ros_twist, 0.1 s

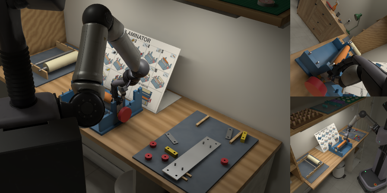R 409 -346 980, 3 0 -100, 85 53 3, 15, tips 13 26 104, 18 54 105, 4 54 105, -10 68 102. Base. Camera -782 -38 1779, 79 -28 -54, -32 -95 2

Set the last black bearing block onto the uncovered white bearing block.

twist: {linear: {x: 0.000, y: 0.000, z: 0.000}, angular: {x: 0.00, y: 0.00, z: 0.00}}
gripper: {position: 0.001}
thumb: {thumb_x: -0.010, thumb_y: -0.050, thumb_z: 0.020}
index: {index_x: 0.000, index_y: 0.030, index_z: 0.010}
middle: {middle_x: 0.000, middle_y: 0.010, middle_z: 0.010}
ring: {ring_x: 0.000, ring_y: 0.000, ring_z: 0.000}
cmd_vel: {linear: {x: 0.000, y: 0.000}, angular: {z: 0.00}}
